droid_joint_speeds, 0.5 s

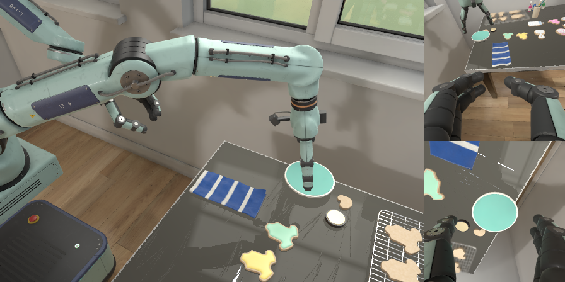R joints 50 48 -7 35 -34 82 -95, 491 -890 860, 7 -21 -98, 95 32 0, 152, tips 0 -90 177, 15 91 178, -15 90 178. L joints -59 52 0 101 -66 -12 134, 361 -457 917, 11 -78 -62, -99 -8 -8, 40, tips 0 32 176, 15 -30 178, -15 -31 178. Torso joints 401. Camera -182 -967 1475, 66 36 -66, 49 -87 0

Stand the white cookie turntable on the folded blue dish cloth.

[0.04, 0.17, 0.01, -0.17, 0.02, -0.03, 0.01, 0.00, 0.000, 0.000, 0.000, 0.000, 0.000, 0.000, 0.000, 0.000, 0.000, 0.00, 0.00, 0.00, 0.00, 0.00, 0.00, 0.00, 0.74, 0.000, 0.000, 0.000, 0.000, 0.000, 0.000, 0.000, 0.000, 0.000, 0.000]
